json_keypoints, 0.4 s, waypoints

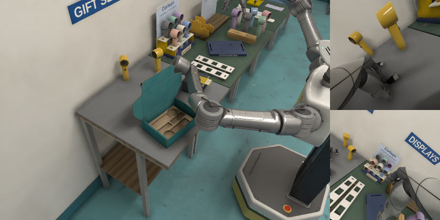R 618 -211 312, 0 0 -100, 100 0 0, 104, tips 9 -10 133, 25 112 135, 7 113 135, -11 113 131. L 791 238 3, 0 0 -100, -99 -13 0, 0, tips 18 -42 122, 19 -61 123, 7 -47 74, -11 -44 66. Base. Camera 148 1149 963, 40 -58 -71, -82 -57 0
{"right": {"points": [618.3, -210.9, 432.1, 556.2, -211.1, 312.2, 679.9, -211.1, 311.9], "thumb": [8.8, -10.0, 133.1], "index": [24.9, 112.2, 134.9], "middle": [6.5, 112.7, 135.3], "ring": [-11.4, 113.1, 131.3]}, "left": {"points": [791.7, 238.1, 123.4, 781.5, 236.7, 3.4, 801.3, 239.4, 3.3], "thumb": [18.3, -42.4, 122.2], "index": [19.3, -61.2, 123.1], "middle": [7.3, -47.0, 73.9], "ring": [-10.7, -43.8, 65.8]}, "base": [0.0, 0.0, 0.000]}

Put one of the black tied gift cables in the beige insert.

{"right": {"points": [618.5, -210.6, 432.0, 556.4, -210.9, 312.1, 680.1, -210.9, 311.8]}, "left": {"points": [789.6, 238.7, 149.1, 779.7, 236.8, 29.1, 800.1, 239.4, 29.2], "thumb": [19.2, -47.2, 120.8], "index": [20.1, -56.6, 121.2], "middle": [7.3, -48.0, 69.7], "ring": [-10.7, -45.3, 62.4]}, "base": [-0.1, -0.7, 0.000]}
